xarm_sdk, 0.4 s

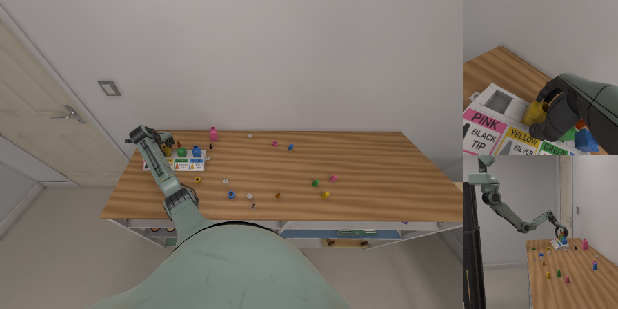R 674 437 80, 0 1 -100, 100 -4 0, 54, tips 18 18 149, 31 91 150, 8 92 150, -14 50 71. Base. Head 5 50. Camera 107 6 758, 64 5 -77, 8 -100 0
arm.set_servo_cartesian([674.2, 436.9, 79.6, 179.9, -0.3, 87.6])
arm.set_gripper_position(398)
arm.move_thumb(18.0, 18.1, 148.7)
arm.move_index(31.0, 90.6, 149.6)
arm.move_middle(8.4, 91.7, 149.8)
arm.move_ring(-13.5, 50.4, 70.9)
base.move(0.0, 0.0, 0.0)
head.move(4.6, 50.4)

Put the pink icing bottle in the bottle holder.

arm.set_servo_cartesian([674.4, 435.1, 111.5, 179.9, -0.3, 87.6])
arm.set_gripper_position(560)
arm.move_thumb(19.7, 8.6, 148.7)
arm.move_index(31.0, 103.3, 149.6)
arm.move_middle(8.4, 103.9, 149.8)
arm.move_ring(-13.5, 49.2, 78.9)
base.move(0.1, 0.0, 0.0)
head.move(4.7, 50.4)
